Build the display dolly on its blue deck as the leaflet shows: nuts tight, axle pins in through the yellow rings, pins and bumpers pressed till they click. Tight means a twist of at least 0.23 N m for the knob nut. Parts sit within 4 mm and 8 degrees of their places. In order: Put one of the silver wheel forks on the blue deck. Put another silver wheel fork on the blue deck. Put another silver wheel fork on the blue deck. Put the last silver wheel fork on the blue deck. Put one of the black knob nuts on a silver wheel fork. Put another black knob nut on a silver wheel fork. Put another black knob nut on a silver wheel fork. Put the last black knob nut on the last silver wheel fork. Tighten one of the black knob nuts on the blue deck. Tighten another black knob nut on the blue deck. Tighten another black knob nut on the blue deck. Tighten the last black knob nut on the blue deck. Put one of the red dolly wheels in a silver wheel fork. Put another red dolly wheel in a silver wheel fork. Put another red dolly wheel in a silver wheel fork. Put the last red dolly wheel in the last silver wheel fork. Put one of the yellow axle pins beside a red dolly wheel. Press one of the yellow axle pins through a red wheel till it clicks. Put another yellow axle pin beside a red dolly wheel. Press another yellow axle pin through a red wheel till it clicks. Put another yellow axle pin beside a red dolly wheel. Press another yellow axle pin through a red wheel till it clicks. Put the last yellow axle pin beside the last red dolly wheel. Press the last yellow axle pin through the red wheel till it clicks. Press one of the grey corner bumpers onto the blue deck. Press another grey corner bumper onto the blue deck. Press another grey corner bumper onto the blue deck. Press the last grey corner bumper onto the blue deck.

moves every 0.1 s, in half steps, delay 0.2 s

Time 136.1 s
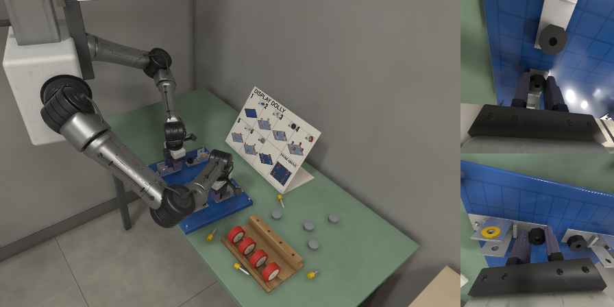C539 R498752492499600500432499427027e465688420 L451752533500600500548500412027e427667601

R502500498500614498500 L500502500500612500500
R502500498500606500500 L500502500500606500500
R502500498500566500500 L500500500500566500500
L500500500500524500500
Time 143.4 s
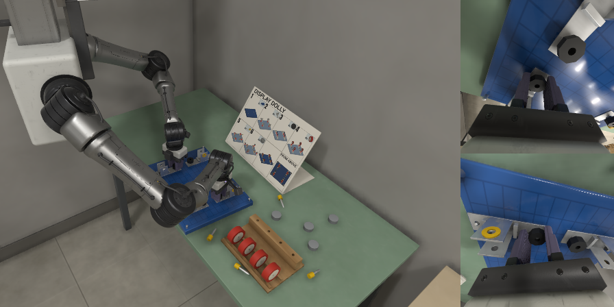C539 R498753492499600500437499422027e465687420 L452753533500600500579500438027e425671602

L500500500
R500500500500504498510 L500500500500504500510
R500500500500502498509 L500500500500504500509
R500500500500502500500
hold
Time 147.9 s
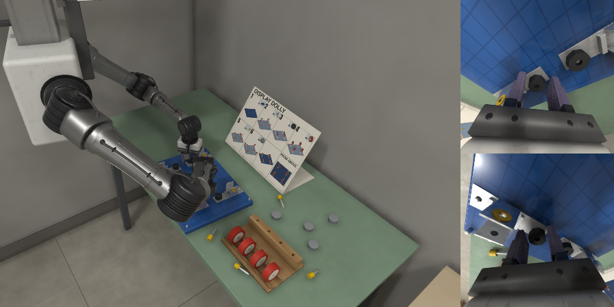C539 R484751483500600501522499597031e473668410 L466751543500600500403500522037e408695599

hold
L500500500
R500500500500506500500 L500500500500508500500
R500502500500542500500 L500502500500546500500
R500504500500582500500 L500504500500586500500e520472513
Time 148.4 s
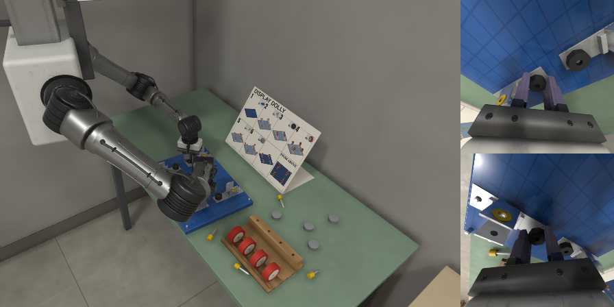C539 R484751483500600501522499597027e473668410 L466751543500600500403500522027e408695599

R500504500500600500500 L500504500500606500500
R500504500500604500500 L500504500500610500500
R500504500500606500500 L500504498500612500500e523466511
R500504500500604500500 L500504498500612500500
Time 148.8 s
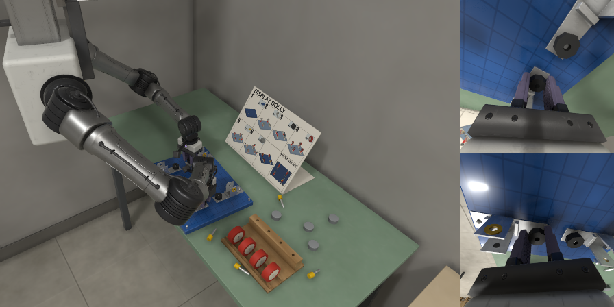C539 R484751483500600500566500575027e471671409 L466751543500600500427500569027e411690601

R502504500500604500500e488518498 L500504498500612500500
R502504500500604500500 L500504498500610500500
R502504500500604500500 L500504498498610500500
R502504500500604500500 L500504498500612500500e522468503
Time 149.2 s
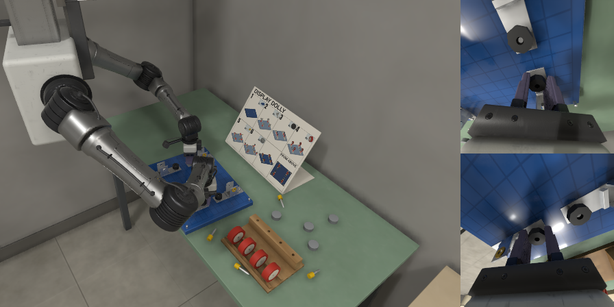C539 R483751482500600500600500508027e468675408 L466751543500600500501500600027e416683603

R502504500500604500500 L500504498500612500500
R502504500500606500500 L500504498500610500500
R502504500500606500500e486520500 L500504498500610500500
R502504500500604500500 L500504498500612500500
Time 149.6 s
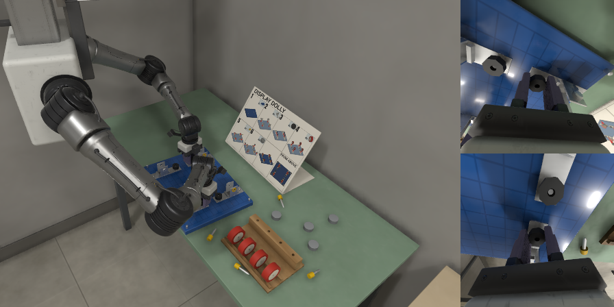C539 R483752482500600500577500436027e464680407 L466751543500600500574500567027e420677604

R502504500500604500500 L500504498500612500500e519470495
R504504501500606500500 L500504498500612500500
R504504501500604500500 L500504498500612500500
R504504499500604500500 L500504498500612500500
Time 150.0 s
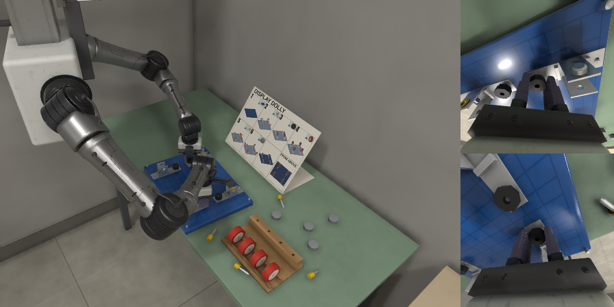C539 R483752483500600500510500401027e461685407 L466752543500600500600500491027e424671603

R502504498500604500500 L500504498500610500500e517476492
R502504498500606500500 L500504498500610500500
R502504498500606500500e477526505 L498504498500612500500
R502504498500606500500 L498504498500612500500
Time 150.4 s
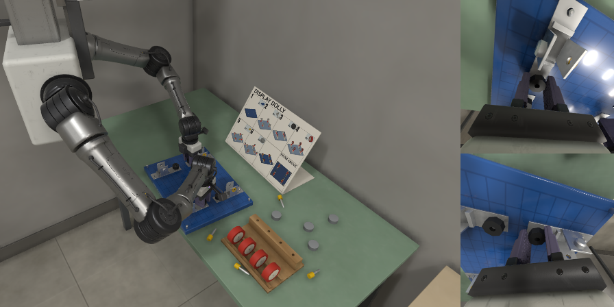C539 R483752483500600500438500421027e456690407 L466752543500600500561500421027e427665602

R502504498500604500500 L498504498500610500500
R502504498500598500500 L498504500500604500500e514480490
R502504498500562500500 L500504500500566500500
R502504498500524500500e487514506
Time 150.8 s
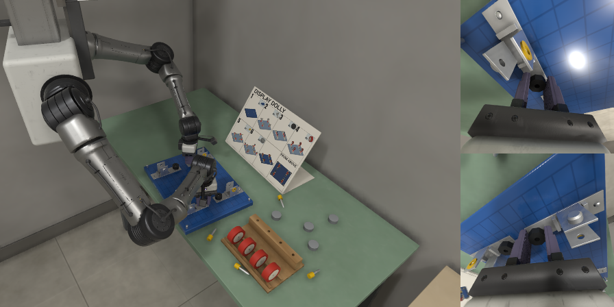C539 R483752483499600500401500487027e450696408 L466752543500600500483500401027e430661601

hold
L500504500500500500500
hold
hold
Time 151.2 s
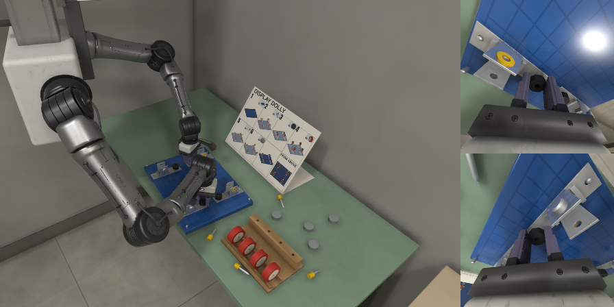C539 R483752483500600500401499515027e447700410 L466752543500600500456500410027e432658600

R502504498500500500510 L498504500500498500510
R502504498500500500509 L498504500500498500509
hold
hold
hold
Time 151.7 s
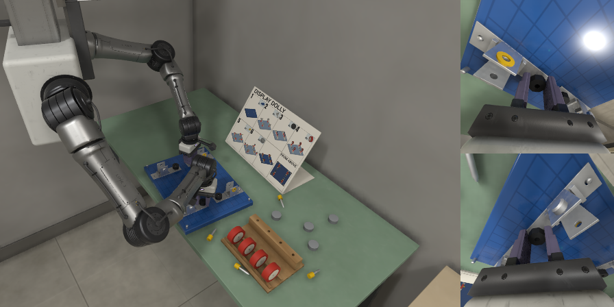C539 R484752483500600500401500515032e447700410 L466752543500600500455500411030e432658600

L502500500
R500500500500492500500 L502500500500492500500
R500500500500452500500 L500500498500454500500
R500498500500410500500 L500500500500412500500
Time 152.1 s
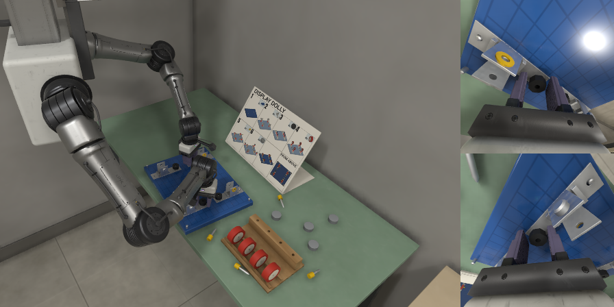C539 R484752483500600500401499514036e447700410 L466752543500600500456500410036e431659600

R500498500500390500500 L500500500500390500500e489518507
R500500500500388500500 L500500500500386500500
R500500500500388500500 L500500500500386500500
R500500500500386500500e531468494 L500500500500386500500
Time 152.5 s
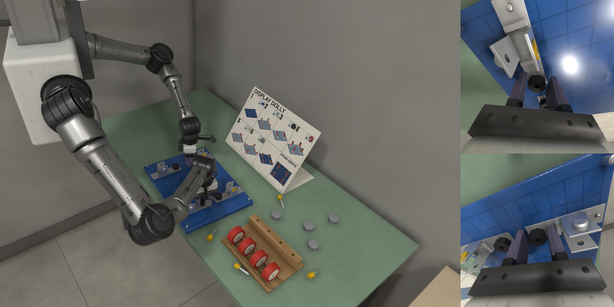C539 R484752483500600500418500442036e453694408 L466752543500600500530500404036e429663601

R500500500500386500500 L500498500500388500500
R502498498500386500500 L500500500500386500500e487522504
R498498500500388502500 L500500500500386500500
R498500500500388502500 L500500500500388500500
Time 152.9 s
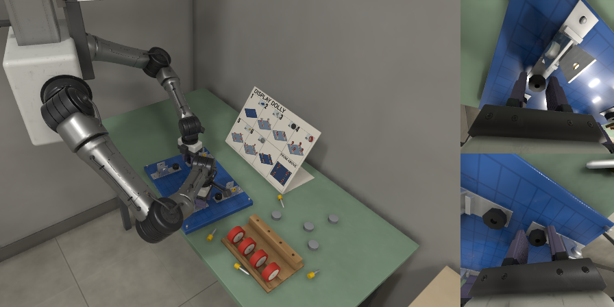C539 R484752482500600499479500402036e458689407 L466752543500600500586500449036e426667603

R500500500500386500500 L500500500500386500500
R502500500500386500500e522472501 L500500500500386500500e484526502
R500498500500386500500 L500500500500386500500
R500498500500388500500 L500500500500388500500
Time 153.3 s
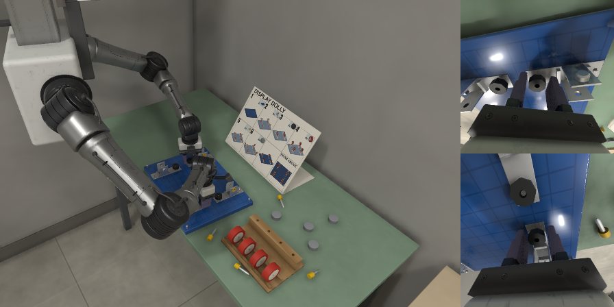C539 R484752483500600500559499419036e462683407 L466752543500600500595500531036e423673604

R500500500500388500500 L498500500500388500500e482528499
R500500500500386502500 L498500500500386500500
R500500500500386500500 L502500500500386500500
R500500500500388500500e519474507 L500502498500388500500
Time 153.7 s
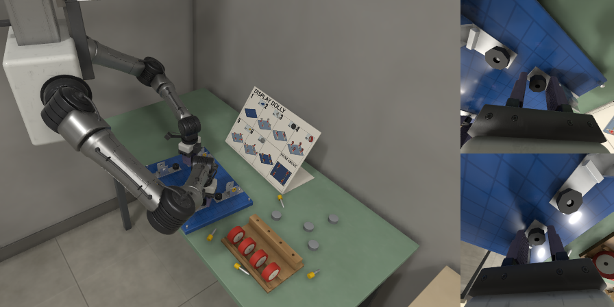C539 R484752483500600500600500490036e466678407 L466752543500600500540500592036e419679604

R498500500500388500500 L498502498500388500500e481528493
R502500500500386500500 L500500500500386500500
R500500500500386500500 L502500500500386500500
R500500502500386500500 L500500500500386500500
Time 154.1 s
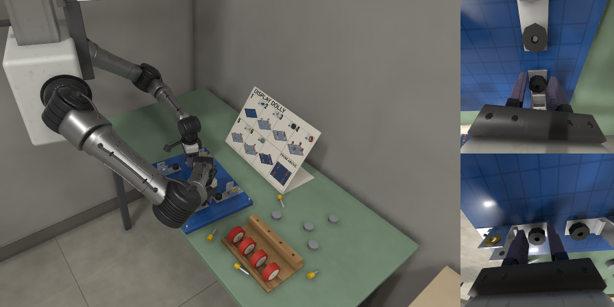C539 R484752482500600500574500568036e470673409 L466752542500600500458500591036e414686602

R500500500500388500500 L498500500500388500500e478532487
R500500500500386500500 L500500500500388500500
R500500500500386500500 L502500500500386498500
R500500500500396500500 L500502500500394500500e476530481
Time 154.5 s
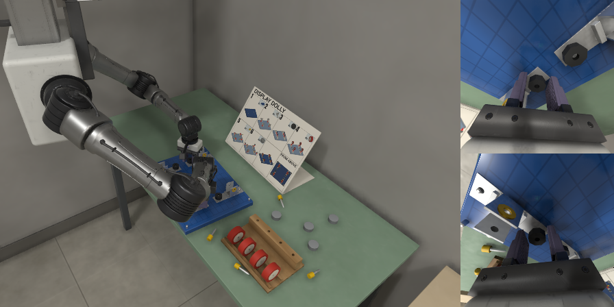C539 R484752483500600500498500600036e473668410 L466752543500600500404500528036e409693600

R500500500500434500500 L498502500500434500500
R500498500500476500500 L500500500502476500500
R500500500
hold
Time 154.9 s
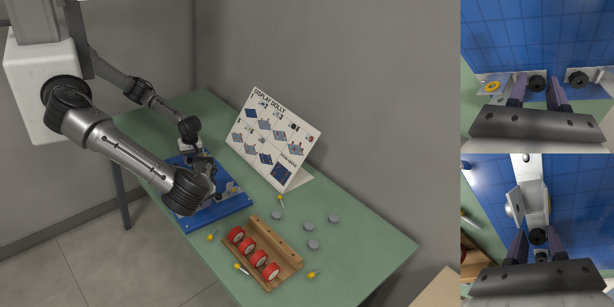C539 R484752483500600500440500580036e476665412 L466752543500600500405500468036e405699596

R500500500500500500464 L500500500500502500464
hold
hold
hold
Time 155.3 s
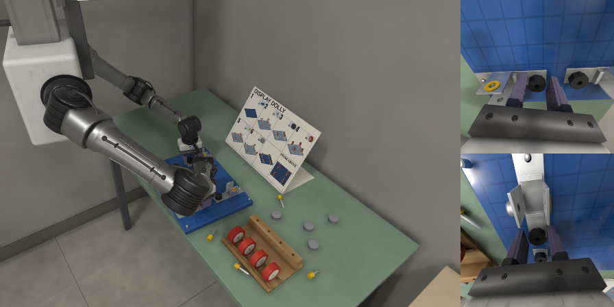C539 R484752483500600500440500580036e476665412 L466752543500600500405500468036e405699596

L500500500
hold
R500500498500508500500 L500500500500508500500
R500500498500548500500 L500500500500546500500
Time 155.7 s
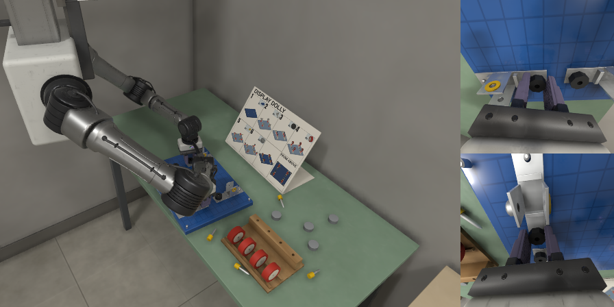C539 R484752483500600500440500580027e476665412 L466752543500600500405500468027e405699596

R500500500500590500500e493512495 L500500500500588500500
R500500500500610500500 L500500500500610500500
R500500500500614500500 L500500500498614500500e525462522
R500500500500614500500 L500500500498614500500
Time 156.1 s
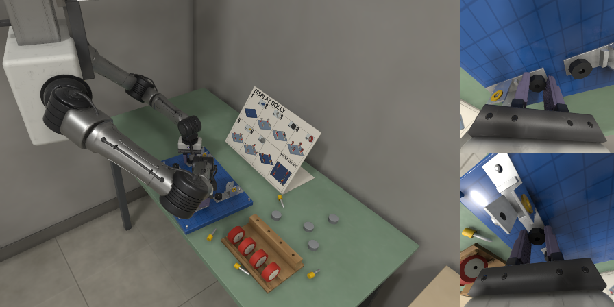C539 R484752483500600500481500598027e475666411 L466752543500600500401500512027e407696598

R500500500500614500500 L500500500500616500500
R500500500500614500500 L500500500500614500500e524464514
R500500500500614500500 L500500500500614500500
R502500500500614500500 L500500498500614500500
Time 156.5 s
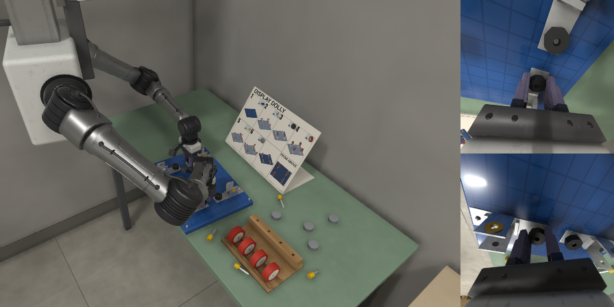C539 R484752483501600500561500579027e471671409 L466752543500600500444500583027e412689601

R502500500500614500500 L500500498500614500500
R502500500500614500500e486518496 L500500498500614500500e523466505
R502500500500614500500 L500500498500614500500
R502500500500614500500 L500500498500614500500
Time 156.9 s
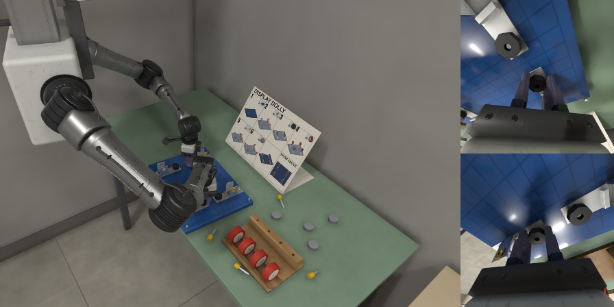C539 R483752482500600500600500506027e467676408 L466752543500600500525500597027e417682603

R502500500500614500500 L500500498500614500500
R502500500500614500500 L500500498500614500500e523468497
R502500500500614500500 L500500498500614500500
R502500500500616500500e482522499 L500500498500616500500
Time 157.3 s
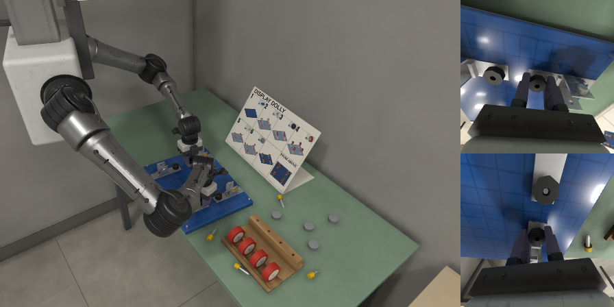C539 R483752483500600500571500429027e464681407 L466752543500600500589500546027e421676604

R502500500500616500500 L500500498500616500500
R502500500500614498500 L500500498500614500500
R502500500500614500500 L500500498500614500500e517472494
R502500500500614500500 L500500498500614500500
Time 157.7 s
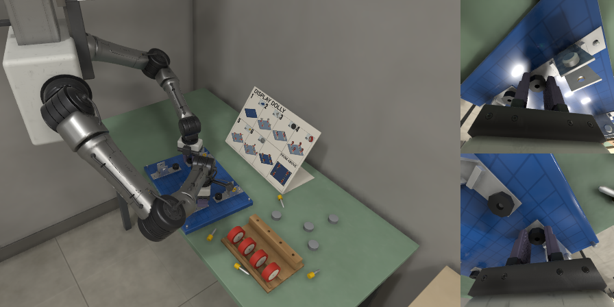C539 R483752483500600500492500400027e460686407 L466752543500600500593500462027e425669603

R502500498500612500500e477526503 L498500498500614500500
R502500498500612500500 L498500498500614500500
R502500498498614500500 L498500498500612500500
R502500498498616500500e470530510 L498500500500614500500e516474490
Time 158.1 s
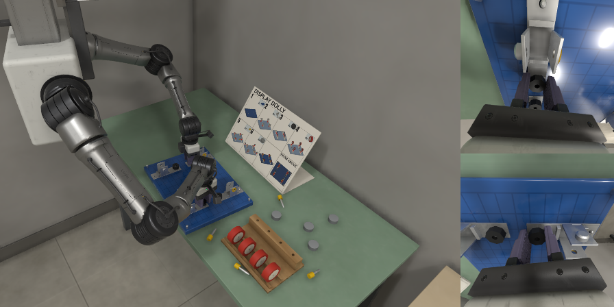C539 R483752483499600500421500439027e454692407 L466752543500600500533500406027e429664602

R502500500500606500500 L498500500500606500500
R502500498500566500500e472528510 L498500500500568500500
R500500498498524500500 L500500500500524500500
hold
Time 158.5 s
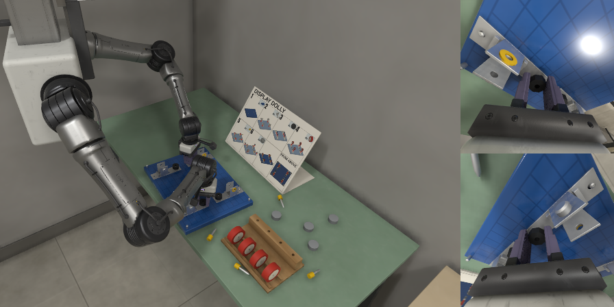C539 R484752483500600501401499514027e448699409 L466752543500600500456500410027e432659600

R500500498500500500500
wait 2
R500500498500500500510 L500500500500500500510
R500500498500500500509 L500500500500500500509
hold
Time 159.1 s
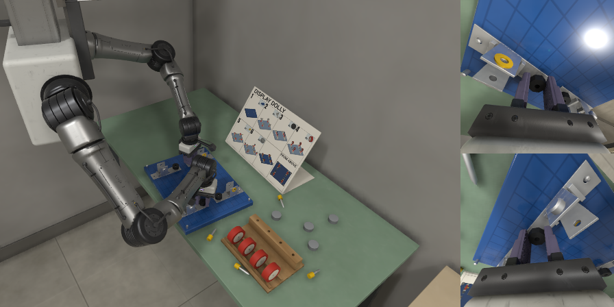C539 R484752483500600500402500519027e446701410 L466752543500600500452500412027e432658599

R500500500500498500500
R500500502500490500500 L500500500500492500500
R500500502500452500500 L500500500500452500500
R500500500500412500500 L500500500500410500500
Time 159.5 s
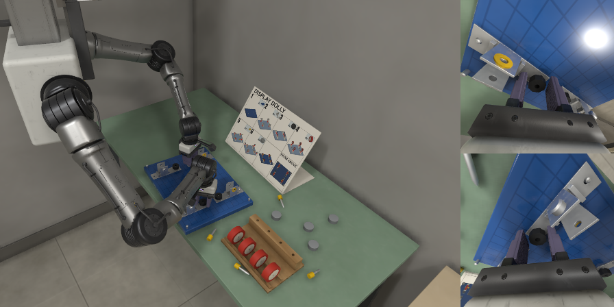C539 R484752482500600500402500518036e446701410 L466752543500600500453500412036e432658599

R500500500500392500500e534466489 L500500500500392500500e489518507
R500500500500386500500 L500500500500388500500
R500500500500386500500 L500500500500386500500
R500500500500388500500 L500500500500386500500
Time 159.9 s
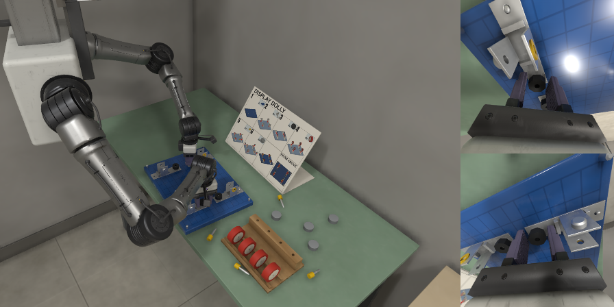C539 R484752483500600500411500455036e451696408 L466752543500600500516500401036e430661601

R500500500500388500500 L498500500500388500500e487522504
R500500500500386500500 L500500500500388500500
R500500500500386502500 L502500498500386500500
R500500500500386502500e526470500 L500500500500386500500e485526504
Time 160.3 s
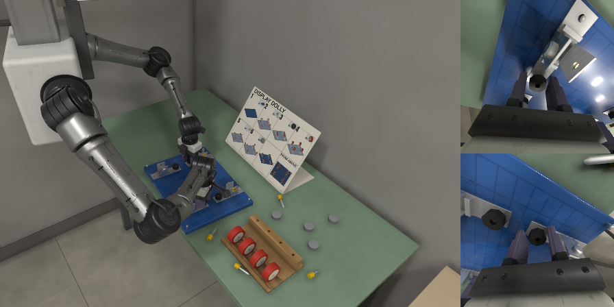C539 R484752483500600500485500401036e457689407 L466752543500600500589500455036e426668603

R500500500500388500500 L500500500500386500500
R502498500500388500500 L500500500500386500500
R500500500500386500500 L498500500500386500500e484528502
R498500500500386500500 L500500500500388500500
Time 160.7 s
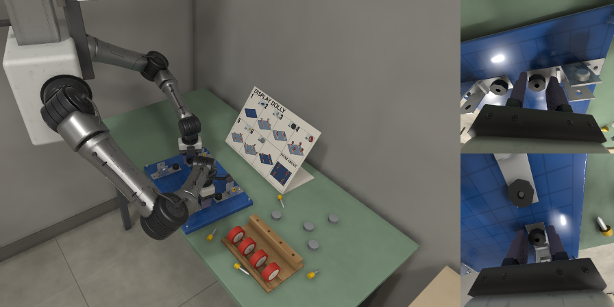C539 R484752483500600500556499417036e461684407 L467752543500600500596500528036e423672603

R500500500500386500500 L502500500500388500500
R500500500500386500500e522472505 L500500500500386500500e480528497
R500500500500388500500 L500502500500386500500
R502498500500388500500 L500500500500386500500
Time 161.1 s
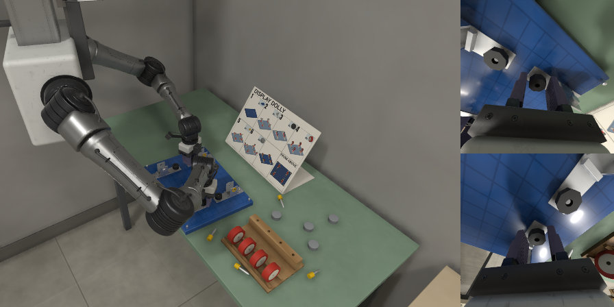C539 R484752483501600500600499498036e467678408 L466752543500600500533500594036e418680604

R500500500500386500500 L500500500500386500500
R498500500500386500500 L498500500500386500500e479530493
R500500500500386500500 L500502500500388500500
R502500500500386500500 L500500500500388500500
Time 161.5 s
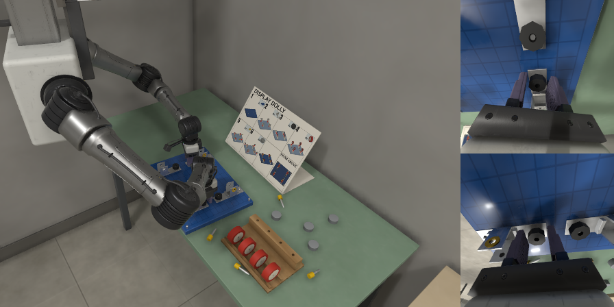C539 R484752483500600500575499566036e469674408 L466752543500600500460500592036e414686602

R500500500500386500500 L500500498500386500500e478532487
R498500500500388500500 L500500500500386500500
R500498500500388500500e518472513 L500500500500388498500
R500498500500394500500 L500502500500396500500
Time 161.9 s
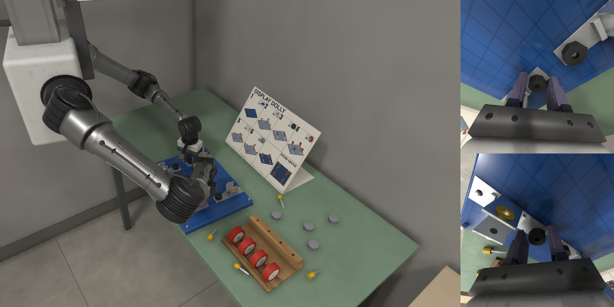C539 R484752483500600501501499600036e472670410 L466752543500600500405500531036e410692600

R500500500500434500500 L500500500500434500500
R500502500500476500500 L500500500500476500500
hold
hold
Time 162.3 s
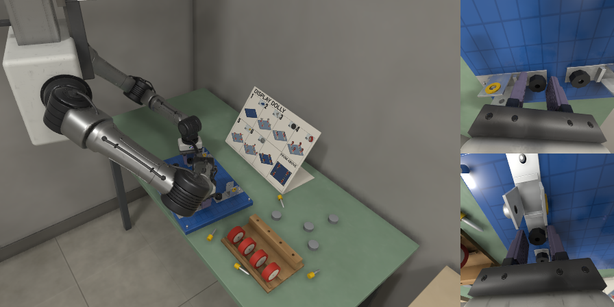C539 R484752482500600501444500583036e475665412 L466752543500600500404500472036e405699596

R500500500500502500464 L500500500500500500464
hold
R500500500
hold
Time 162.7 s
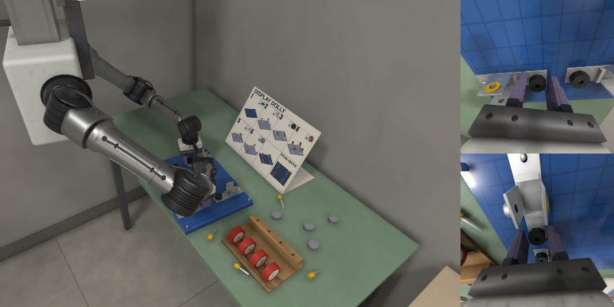C539 R484752483500600501444500583036e475665412 L466752543500600500404500471036e405699596

hold
hold
R500500500500506500500 L500500500500508500500
R500500500500546500500 L500500500500548500500e514482512
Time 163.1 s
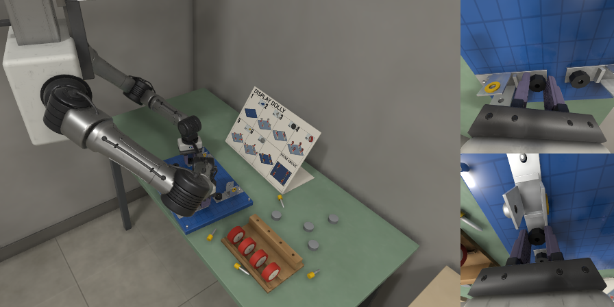C539 R484752483500600501444500583027e475665412 L466752543500600500404500471027e405699596

R500500500500590500500 L500500500500590500500
R500500500500610500500 L500500500500608500500
R500500500500614500500 L500500498500612500500e526464518
R500500500500614500500 L500500498500614500500
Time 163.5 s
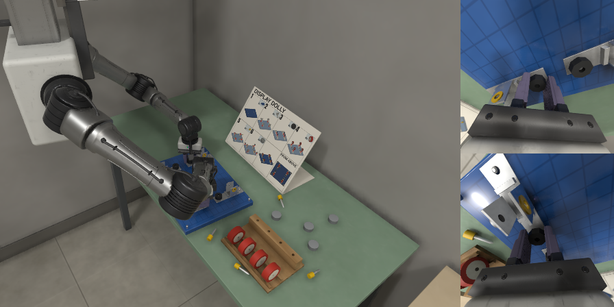C539 R484752483500600500484500599027e474667411 L466752543500600500401500515027e407696598

R500500500500612500500 L500500498500614498500
R500500500500612500500e488518496 L500500500500614498500e525464512
R500500500500614500500 L500500500500614500500
R500500500500614500500 L500500500500614500500
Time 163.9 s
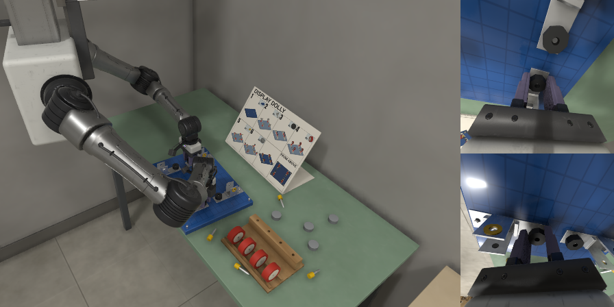C539 R484752483501600500563499578027e470672409 L466752543500600500446500584027e412689602

R500500500500614500500 L500500500500612500500
R502500500500614500500 L500500500500614500500e523466505
R502500500500614500500 L500500500500614500500
R502500500500614500500 L500500500500614500500
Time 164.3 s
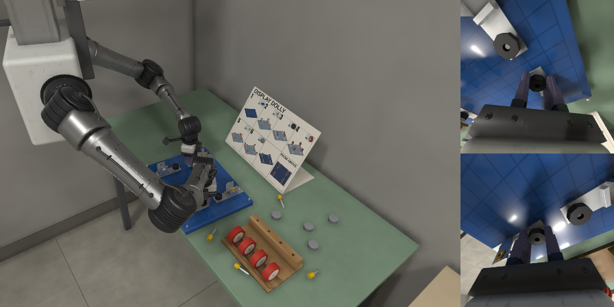C539 R484752482501600500600499504027e467677408 L466752543500600500527500596027e417682603

R502500500500612500500e484518498 L500500500500612500500
R502500500500614500500 L500500500500614500500
R502500500500614500500 L500500500500614500500e520468499
R502500500500614500500 L500500500500614500500
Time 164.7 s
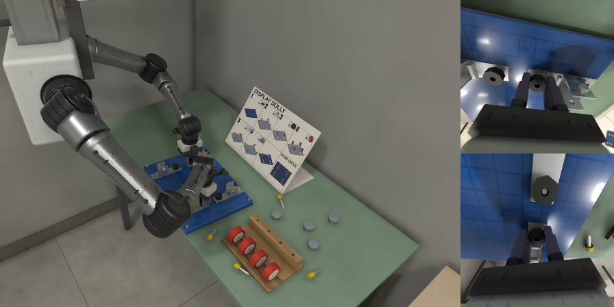C539 R483752482500600499569500428027e463682407 L466752543500600500590500544027e421675603

R502500500500614500500 L500500500500614500500
R502500500500614500500e480522501 L500500500500614500500
R502500500500614500500 L500500500500614500500
R502500500500614500500 L500500500500614500500e517472492
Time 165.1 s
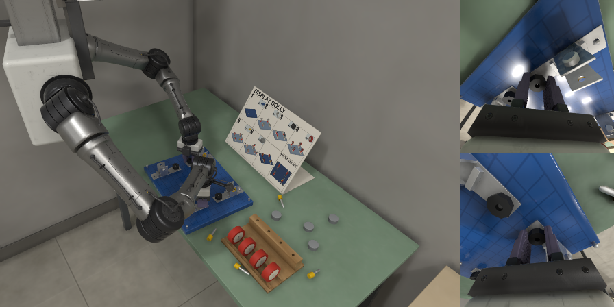C539 R483752483500600500491499400027e459688407 L466752543500600500592500461027e425669603

R502500500500614498500 L500500500500614500500
R502500500500614500500 L500500500500614500500
R502498500500612500500 L500500500500612500500
R502498500500612500500e473528508 L500500500500612500500e516476490
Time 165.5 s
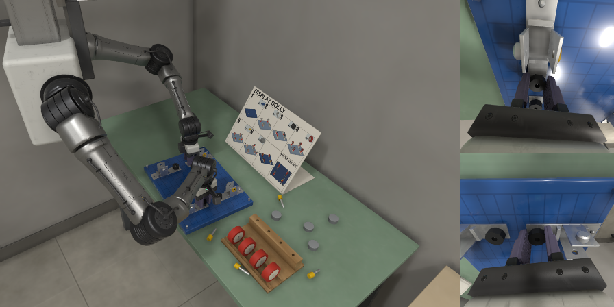C539 R483752483499600500419499441027e453693408 L466752543500600500532500405027e429663601

R502498500500606500500e468532514 L500500500500606500500
R502498498500568500500 L500500500500568500500
hold
L500500500500504500500
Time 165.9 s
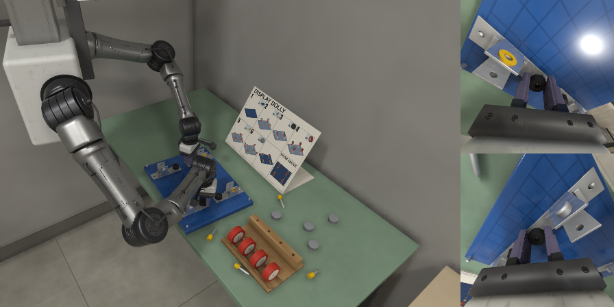C539 R484752483500600500401499515027e446701410 L466752543500600500456500410027e432659599

hold
hold
R500498500500500500510 L500500500500498500510
R500498500500500500509 L500500500500498500509
hold
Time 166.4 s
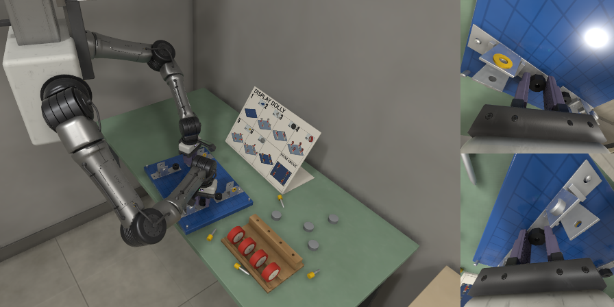C539 R484752483500600500402499519027e445702411 L466752543500600500451500413027e432658599

hold
R500500500500490500500 L502500500500492500500
R500502500500452500500 L500500500500454500500
R500502500500410500500 L500500500500410500500
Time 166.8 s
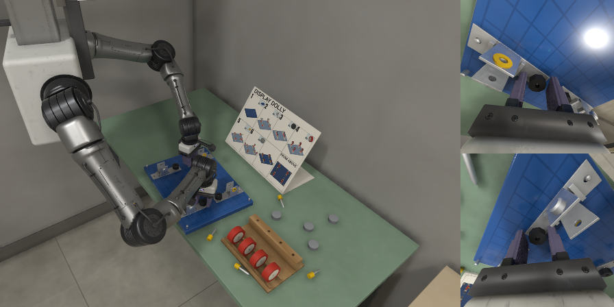C539 R484752483500600500402500519036e445702411 L466752543500600500452500412037e432658599

R500500498500390500500 L500500500500390500500
R500500500500388500500 L500500500500388500500e491518505
R500500500500388500500 L500500500500388500500
R500500500500388500500 L502500498500386500500
